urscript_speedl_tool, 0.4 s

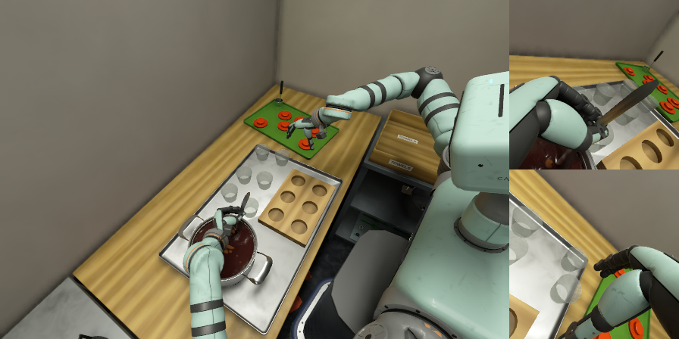R 151 590 637, 0 100 0, -76 1 65, 81, tips 13 -10 103, 18 89 104, 3 90 105. L -50 625 372, 75 39 53, 62 -15 -77, 0, tips 12 -35 103, 17 -43 104, 2 -45 104. Base. Camera 772, -1 76 65, 100 2 0

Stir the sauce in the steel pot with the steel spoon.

speedl(in_tool([0.002, -0.001, -0.001, 0.00, 0.00, 0.00]), a=5) # right
rq_move(0) # right
set_thumb([0.000, 0.000, 0.000]) # right
set_index([0.000, 0.000, 0.000]) # right
set_middle([0.000, 0.000, 0.000]) # right
speedl(in_tool([-0.080, 0.098, -0.145, 0.00, 0.00, 0.00]), a=5) # left
rq_move(255) # left
set_thumb([0.000, 0.000, 0.000]) # left
set_index([0.000, 0.000, 0.000]) # left
set_middle([0.000, 0.000, 0.000]) # left
set_base([0.000, 0.000, 0.000])
